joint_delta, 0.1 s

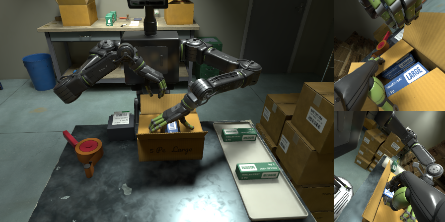R joints 73 26 -55 129 87 -82 9, 292 17 211, 1 3 -100, 3 100 3, 20, tips 15 29 124, 21 65 126, 4 64 126, -12 65 122, -27 67 109. L joints 82 44 -83 103 106 -61 -37, 440 80 112, 1 -1 -100, 0 100 -1, 96, tips 15 37 106, 21 -130 107, 4 -131 107, -12 -131 104, -31 -125 83. Torso joints 370. Base. Camera 1200 26 680, -85 4 -53, 5 100 0

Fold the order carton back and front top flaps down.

R568419464530510447627500t499501500i500500500m500500500l500500500 L495503499498502501493500t501499501i500500499m500502501r500500500l500500500 B500500500
